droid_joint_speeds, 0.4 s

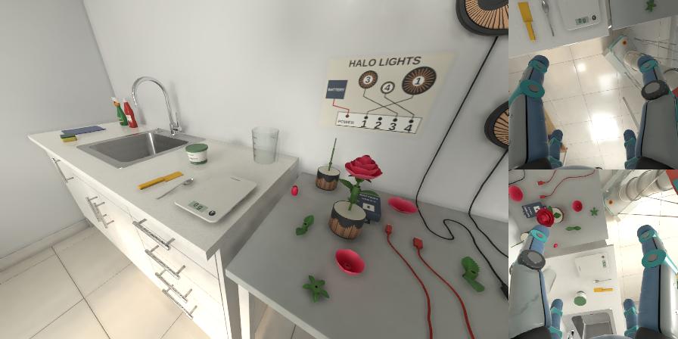R joints 112 42 -59 82 115 -115 -17, 405 -104 1426, 0 0 -100, 0 100 0, 126, tips 0 -73 123, 72 0 123, 0 72 123, -72 0 123. L joints 99 60 -57 98 -67 112 -24, 412 215 1365, 0 0 -100, 0 -100 0, 126, tips 0 73 123, 73 0 123, 0 -73 123, -73 0 123. Torso joints 613. Base. Head -1 27. Camera 167 -2 1238, 89 -2 -45, -2 -100 0

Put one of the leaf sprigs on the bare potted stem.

[0.00, 0.00, 0.00, -0.01, 0.00, 0.00, -0.01, 0.00, 0.000, 0.000, 0.000, 0.000, 0.000, 0.000, 0.000, 0.000, 0.000, 0.000, 0.000, 0.000, 0.00, 0.00, 0.00, 0.00, 0.00, 0.00, -0.01, 0.00, 0.000, 0.000, 0.000, 0.000, 0.000, 0.000, 0.000, 0.000, 0.000, 0.000, 0.000, 0.000, 0.000, 0.071, -0.019, 0.584, 0.00, 0.00]
